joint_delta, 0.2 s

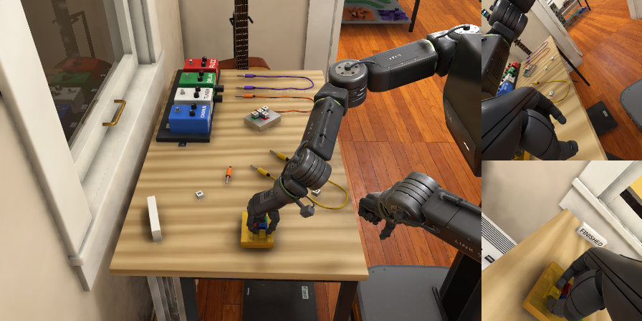R joints 80 -10 -98 62 47 -71 82, 571 151 36, 0 0 -100, 100 1 0, 10, tips 13 23 104, 13 54 105, 6 38 56, -9 35 49, -18 34 45. L joints 115 87 -120 137 109 -54 -38, 331 218 127, 0 0 -100, -18 98 0, 15, tips 13 -20 104, 13 -59 106, 5 -36 63, -8 -34 55, -18 -33 50. Torso joints 664. Base. Camera 580 838 801, 4 -78 -63, -100 -4 -1

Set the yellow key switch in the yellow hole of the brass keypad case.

R499500499500500500500506t500496500i499504500m500500502r500499504l501499501 L500500500499501500500499t500500500i500500500m500500499l500500500 B500500500
